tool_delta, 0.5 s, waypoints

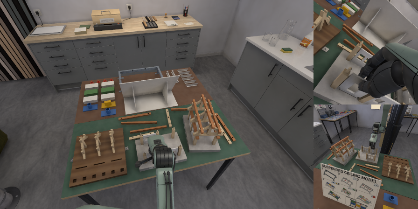R -16 755 389, -1 100 8, -16 -8 98, 0, tips 19 46 149, 31 64 150, 8 66 150, -13 52 68. Base. Head 44 45. Camera 863, 0 71 70, 100 0 0

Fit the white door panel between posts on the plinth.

R499501513500500500500t502517494i498492497m500493496r500499500 B500500500
